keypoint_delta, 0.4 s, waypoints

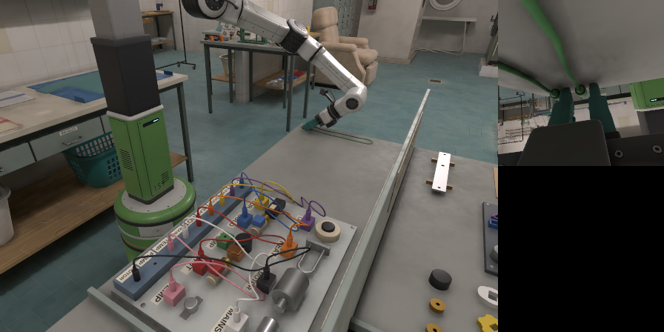R 246 517 1219, -64 64 42, -55 0 -84, 22. Base. Camera 535, 0 50 86, 100 1 0

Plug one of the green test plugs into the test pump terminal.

R500501500489501482512501517 B500500500
